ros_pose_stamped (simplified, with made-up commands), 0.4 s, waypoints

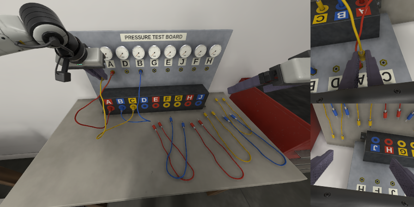R 441 -369 274, 64 0 -77, 0 100 0, 128. L 606 207 259, 63 0 -77, 0 100 0, 14. Base. Head -4 42. Camera 153 -6 486, 74 -5 -67, -7 -100 0
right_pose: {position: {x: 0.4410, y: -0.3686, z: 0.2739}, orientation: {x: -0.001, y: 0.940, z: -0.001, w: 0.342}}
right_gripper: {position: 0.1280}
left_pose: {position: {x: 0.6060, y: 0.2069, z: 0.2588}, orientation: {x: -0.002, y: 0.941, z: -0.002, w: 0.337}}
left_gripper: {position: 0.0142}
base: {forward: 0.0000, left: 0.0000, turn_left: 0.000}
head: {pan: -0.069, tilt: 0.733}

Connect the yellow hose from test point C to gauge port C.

right_pose: {position: {x: 0.4407, y: -0.3687, z: 0.2735}, orientation: {x: -0.001, y: 0.940, z: -0.002, w: 0.341}}
left_pose: {position: {x: 0.6515, y: 0.2590, z: 0.2468}, orientation: {x: -0.006, y: 0.940, z: 0.000, w: 0.341}}
left_gripper: {position: 0.0002}
base: {forward: 0.0000, left: -0.0001, turn_left: 0.000}
head: {pan: -0.071, tilt: 0.733}
